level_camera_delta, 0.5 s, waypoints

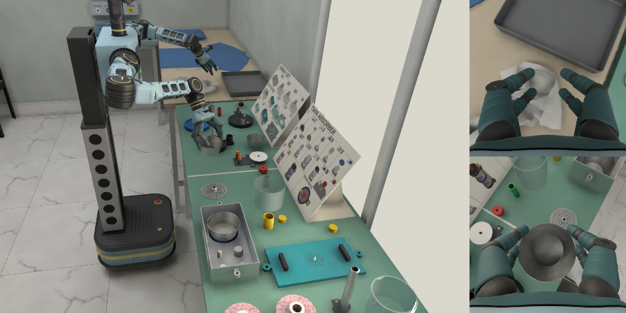R -66 717 1238, 39 81 -44, -75 0 -67, 56, tips 19 -36 131, 19 36 131, -19 52 131, -19 -55 130. L -121 751 2154, 46 82 33, 59 0 -81, 37, tips 19 26 131, 19 -27 132, -19 -26 131, -19 27 132. Base. Camera 885, 2 54 84, 100 -3 0

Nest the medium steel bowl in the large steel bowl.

R500500500500500500499t500501500i500499500m500482500r500518501 L500500499500500500499t500500500i500500500m500500500r500500500 B498370499
